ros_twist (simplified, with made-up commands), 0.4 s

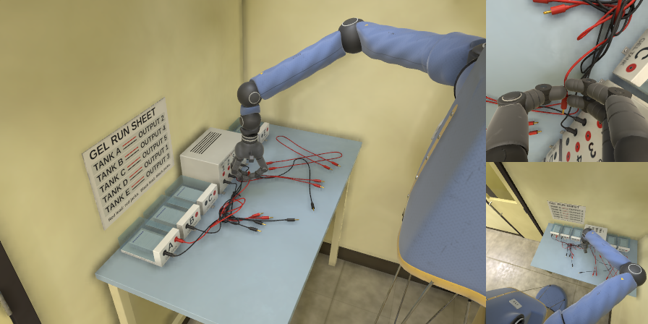R 783 -265 84, 4 1 -100, 85 53 4, 0, tips 0 -12 159, 15 6 159, -15 11 160. Base. Camera 136 843 1016, 43 -71 -55, -86 -51 -2

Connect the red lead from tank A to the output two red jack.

twist: {linear: {x: 0.013, y: -0.042, z: 0.018}, angular: {x: -0.02, y: 0.01, z: 1.48}}
gripper: {position: 0.000}
thumb: {thumb_x: 0.000, thumb_y: 0.000, thumb_z: 0.000}
index: {index_x: 0.000, index_y: 0.000, index_z: 0.000}
middle: {middle_x: 0.000, middle_y: 0.000, middle_z: 0.000}
cmd_vel: {linear: {x: 0.000, y: 0.000}, angular: {z: 0.000}}
